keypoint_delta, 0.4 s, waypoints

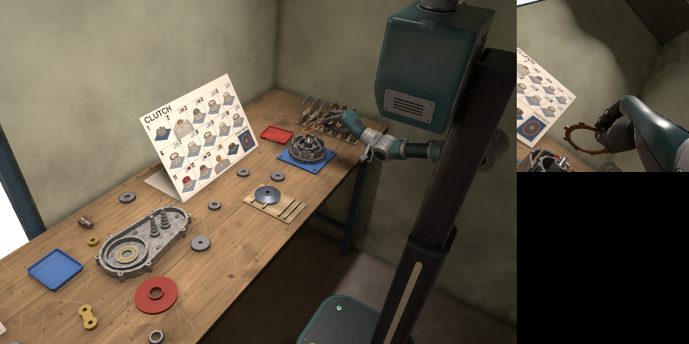R 255 700 1208, -71 37 59, -34 -92 18, 0, tips 15 40 124, 23 53 126, 6 53 125, -10 43 56, -22 42 51. Base. Camera 861, 1 61 79, 100 -2 0

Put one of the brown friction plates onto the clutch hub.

R502552494474446498482443494t502512496i498492497m500495497r500499500l501499501 B500500500
